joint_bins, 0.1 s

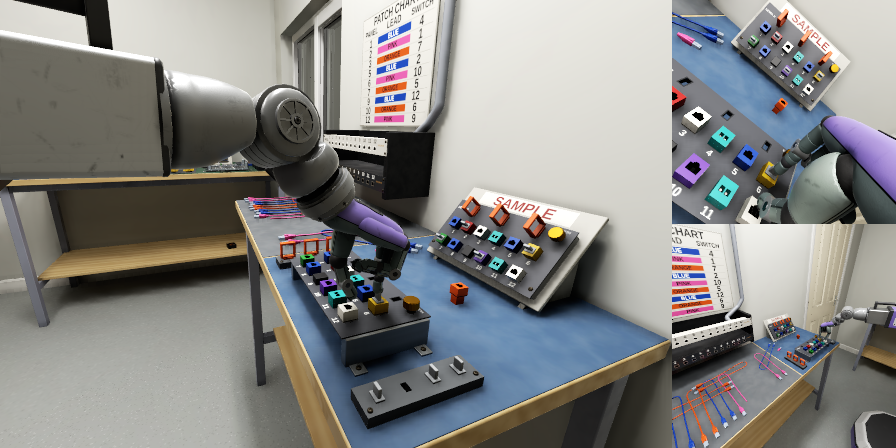R joints -25 87 68 -12 -51 20, 657 263 83, 2 1 -100, 99 16 2, 4, tips 21 29 123, 21 67 123, 5 29 74, -8 27 70, -18 29 63. Torso joints 692. Base. Camera 530 -89 285, 22 93 -29, 97 -23 2

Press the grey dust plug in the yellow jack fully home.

128 130 128 128 126 127 11 128 128 128 128 128 128 128 128 128 128 128 128 128 128 128 128 128 128 128
